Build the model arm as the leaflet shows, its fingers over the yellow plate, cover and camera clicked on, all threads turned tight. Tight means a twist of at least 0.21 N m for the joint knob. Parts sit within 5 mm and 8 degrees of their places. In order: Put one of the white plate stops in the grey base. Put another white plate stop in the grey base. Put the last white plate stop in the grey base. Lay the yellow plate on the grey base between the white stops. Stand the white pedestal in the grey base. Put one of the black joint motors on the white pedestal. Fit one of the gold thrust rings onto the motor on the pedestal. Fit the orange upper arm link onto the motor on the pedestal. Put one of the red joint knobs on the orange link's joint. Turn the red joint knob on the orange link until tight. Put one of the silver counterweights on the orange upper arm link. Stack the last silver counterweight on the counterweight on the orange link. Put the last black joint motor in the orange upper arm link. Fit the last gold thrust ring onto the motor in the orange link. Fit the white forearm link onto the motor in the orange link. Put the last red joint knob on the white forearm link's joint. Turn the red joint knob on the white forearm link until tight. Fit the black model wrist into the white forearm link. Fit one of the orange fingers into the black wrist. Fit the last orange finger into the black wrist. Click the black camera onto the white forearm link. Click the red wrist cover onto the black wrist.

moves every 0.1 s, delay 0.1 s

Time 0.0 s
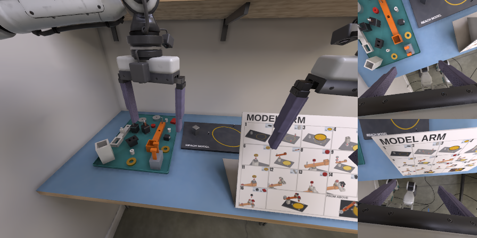C533 R568547290500600500594500467128e609492228 L484549318500600500595500467128e413494295

hold
R500498500 L500498500
R500491500e500491500 L500491500e500491500
R500483500e500482500 L500483500e500482500
R500477500e500478500 L500477500e500478500
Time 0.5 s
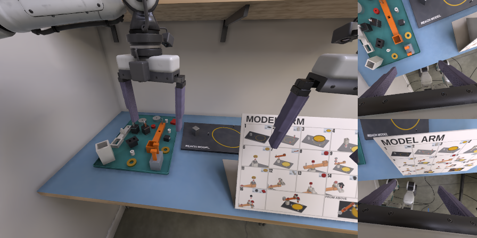C533 R568547290500600500594500467128e609492227 L484549318500600500595500467128e413494295

R500474500e499478500 L500474500e501478500
R500475500e499479500 L500476500e501479500
R500480500e500480500 L500481500e500480500
R500482500e500480500 L500481500e500480500
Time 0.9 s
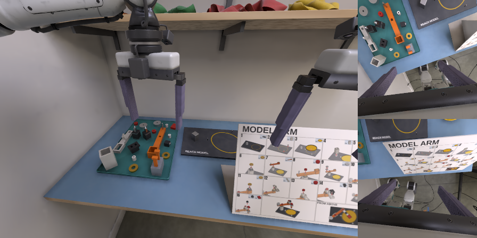C533 R569545290500600500594500467128e609492228 L484547318500600500595500467128e413494295

R500481500e500480500 L500480500e500480500
R500482500e500481500 L500482500e500480500
R500487500e502482500 L500487500e499482501
R500495500
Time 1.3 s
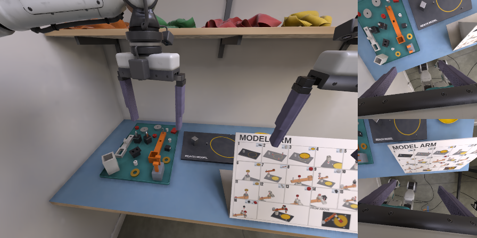C533 R569547290500600500595500467128e609492228 L484549318500600500595500467128e413494295

hold
hold
hold
hold
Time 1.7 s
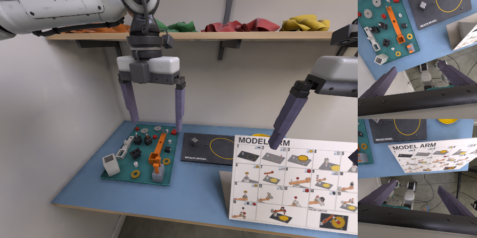C533 R569547290500600500594500467128e609492227 L484549318500600500595500467128e413494295

R505503489
R510507476
R516510464
R519511458
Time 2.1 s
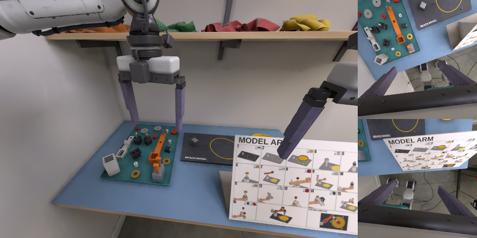C533 R571550282500600500594500467128e613494223 L484549318500600500595500467128e413494295

R516510464e518515467
R511507474
R506503486
R502501496
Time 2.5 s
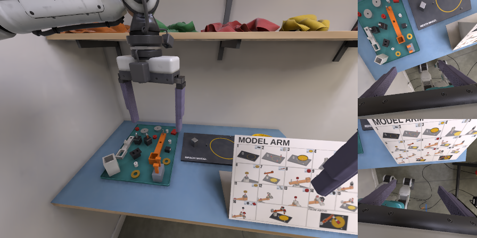C533 R578553268500600501594501467128e621501208 L484549318500600500595500467128e413494295

hold
hold
B499500499
B490500490
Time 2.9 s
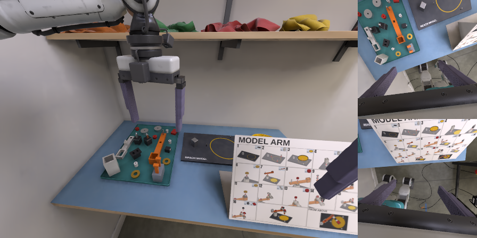C533 R578553268500600500594500467128e621501208 L484549318500600500595500467128e413494295

B475501475
R500499497 B463501462
L500498496 B459501458
B465501464
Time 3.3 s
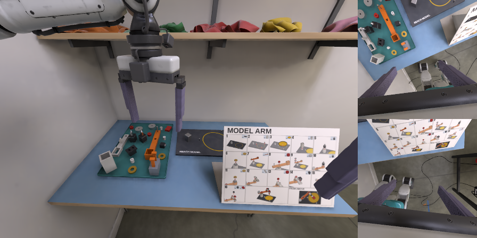C533 R578553268500600500594500467128e621501209 L484549318500600500595500467128e413494296

B479501479
B498500491
B515500489
B529500477
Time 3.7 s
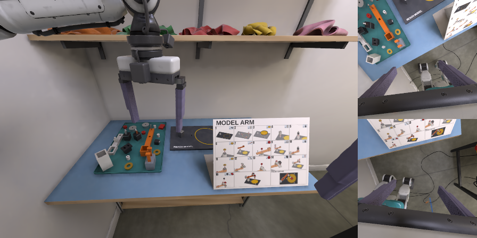C533 R578553268500600501594500467128e622501209 L484549318500600500595500467128e414494296

B540499465
B550498455
B556497449
B558497447
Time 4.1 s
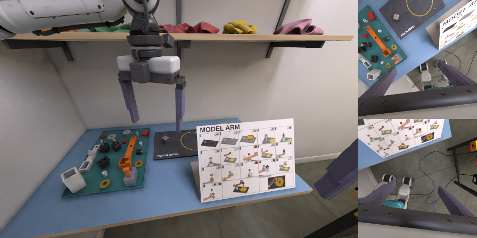C533 R578553268500600500594500467128e621501208 L484549318500600500595500467128e413494295

R501500499 L501500500 B557497448
B553497451
B545498458
R500500500 B534499468
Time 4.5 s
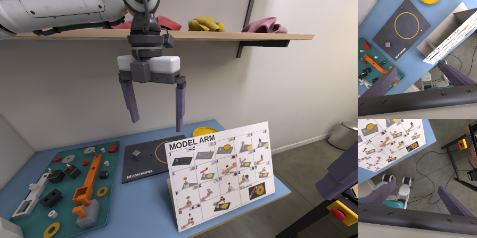C533 R578553268500600500594500467128e620501207 L484549318500600500595500467128e411494291

B522500480
L498499498
R498499499 B501500505
B500500516
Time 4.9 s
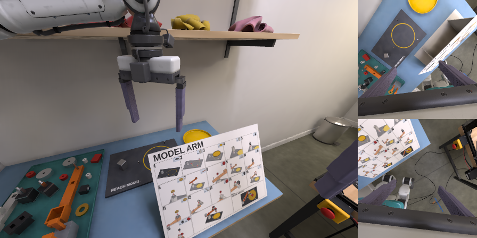C533 R578553268500600500594500467128e621501209 L484549318500600500595500467128e413494296

B503500526
L499501502 B505500535
B507500544
B508500553
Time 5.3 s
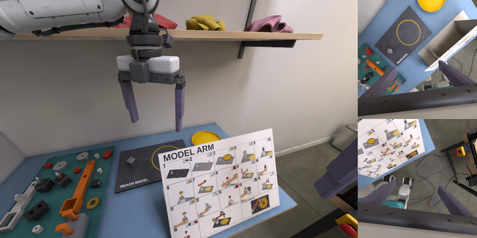C533 R578553268500600500594500467128e621501206 L483549318500600500595500467128e414494296

R499500501 B509500561
B509501566
L499500500 B509501571
B510501574
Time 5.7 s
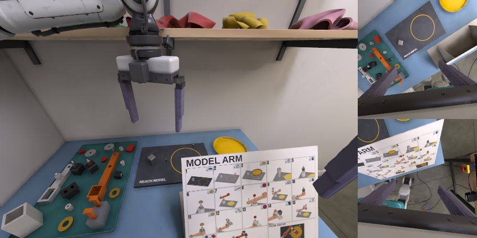C533 R577553268500600500594500467128e621501205 L483549318500600500595500467128e415494297

B510500577
B510500577
B510501576
B510501573
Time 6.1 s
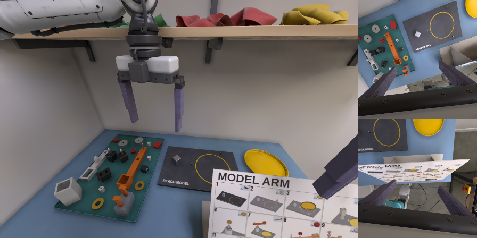C533 R577553268500600500594500467128e621501205 L483549318500600500595500467128e415494297

B509501569
B508501564
B507500558
B507500550
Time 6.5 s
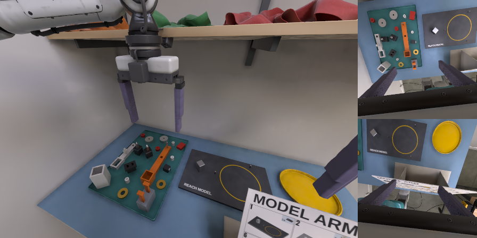C533 R578553268500600500594500467128e621501206 L483549318500600500595500467128e414494297

B506500541
R501500500 L501500500 B504500532
B503500522
B501500511
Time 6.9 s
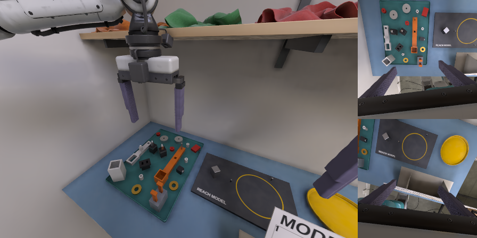C533 R578553268500600500594500467128e621501209 L483549318500600500595500467128e413494295

R501500499 L501500500
hold
hold
hold
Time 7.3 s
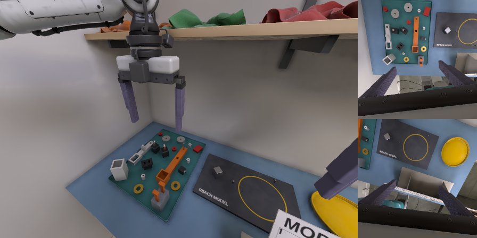C533 R578553268500600500594500467128e621501208 L484549318500600500595500467128e413494295

L500500500
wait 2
R507500498 L496510501499496500500
R515500495 L492521503498491501500
R524500492 L488533504497487501500
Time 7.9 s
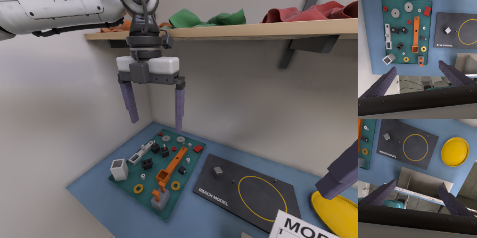C533 R580553267500600500595500467128e623503207 L482552319500600499596500472128e412496296

R529500490500500500460 L485541505496483501460e486515504
R525500492500500500460 L483545505495481500460e485517503
R517500494499500499460 L483546505495481500460e484519503
R508500497 L482546506496481500460e485520503
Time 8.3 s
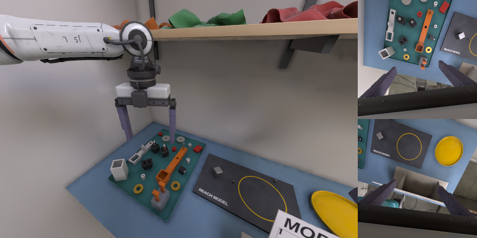C533 R591553264499600500595501467127e626509201 L476570321500600492600500498114e405503298

R502500500500500499460 L483545506496481500460e485520503
R500500500500500500460 L484545505496482499460
R500500500500500500460 L484546506496482499468e482529502
R500500500500500500460 L484546506496481498500e483532501
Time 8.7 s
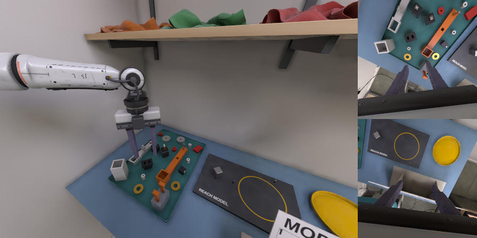C533 R592553263500600500595500467088e626509200 L469589323503599487597500523045e400511299

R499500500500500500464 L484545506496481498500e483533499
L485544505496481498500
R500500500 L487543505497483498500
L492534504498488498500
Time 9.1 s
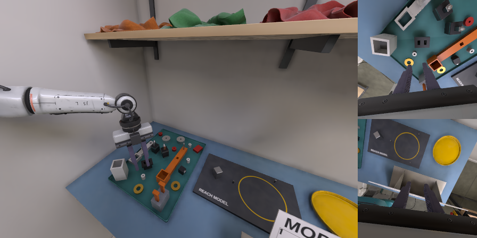C533 R592553263500600500595500467040e626509200 L462609325511598481586500551032e393525299

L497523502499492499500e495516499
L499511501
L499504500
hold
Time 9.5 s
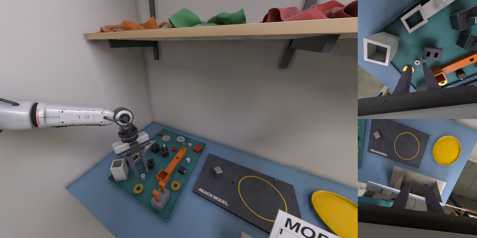C533 R592553263500600500595500467040e626509200 L460620327515597481579500562032e391531299

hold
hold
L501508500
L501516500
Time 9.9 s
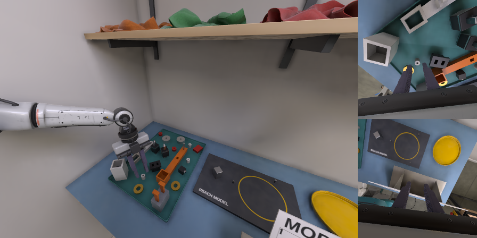C533 R592553263500600500595500467040e626509200 L460620327515597481579500562032e391531299

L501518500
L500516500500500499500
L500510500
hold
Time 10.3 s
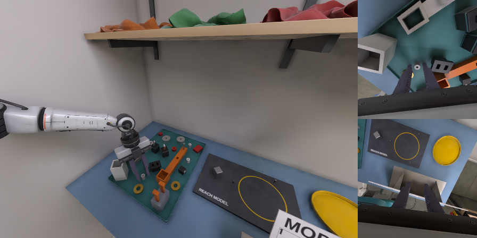C533 R592553263500600500595500467040e626509200 L460628326515597481579500562032e392534300

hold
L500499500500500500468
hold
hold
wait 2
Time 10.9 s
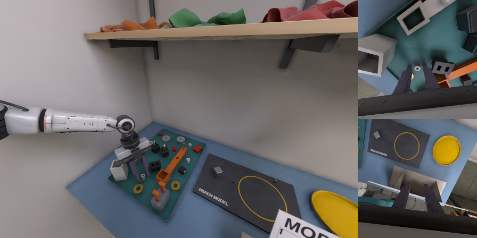C533 R592553263500600500595500467040e626509200 L460628327515597481579500562032e392534300

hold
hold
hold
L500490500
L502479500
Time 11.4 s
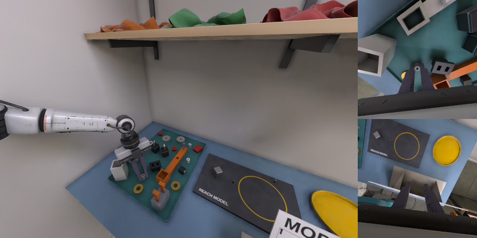C533 R592553263500600500595500467040e626509200 L460626326515597481579500562017e392533300

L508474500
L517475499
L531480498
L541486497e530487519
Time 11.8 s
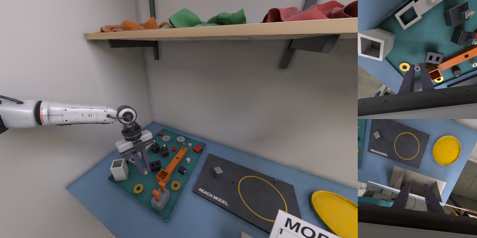C533 R592553263500600500595500467040e626509200 L468616326515597481579500562017e396530302

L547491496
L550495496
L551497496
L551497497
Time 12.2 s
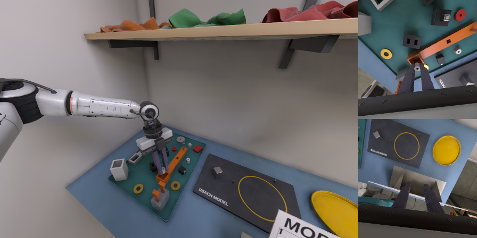C533 R592553263500600500595500467040e626509200 L490613324515597481579500561017e413526311

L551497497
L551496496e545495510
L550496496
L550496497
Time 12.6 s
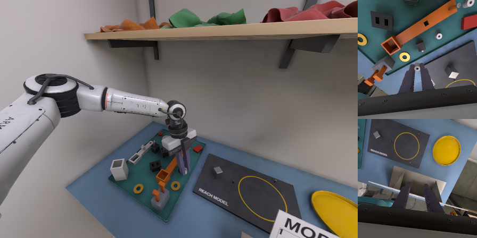C533 R592553263500600500595500467040e626509200 L510612323515597480579501561017e428525315

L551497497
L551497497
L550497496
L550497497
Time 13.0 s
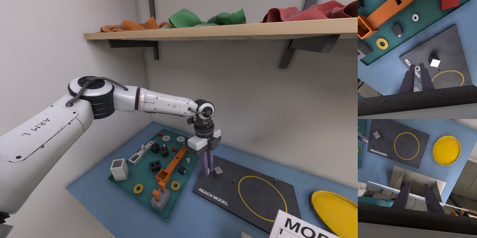C533 R592553263500600500595500467040e626509200 L532610321515597480579501561017e449527316

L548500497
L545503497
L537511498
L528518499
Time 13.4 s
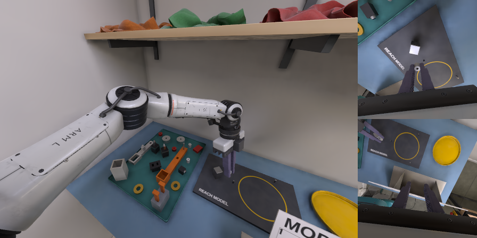C533 R592553263500600500595500467040e626509200 L553611319515597480579501561017e470531311

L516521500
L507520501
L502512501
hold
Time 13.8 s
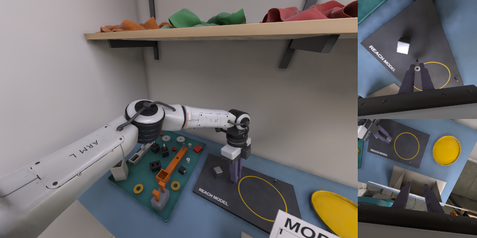C533 R592553263500600500595500467040e626509200 L560619319515597480579500562017e480538307

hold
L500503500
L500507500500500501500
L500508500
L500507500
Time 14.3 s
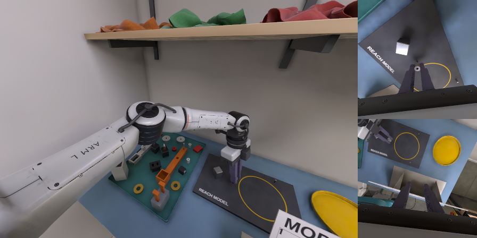C533 R592553263500600500595500467040e626509200 L560621319515597481579500562017e481540307

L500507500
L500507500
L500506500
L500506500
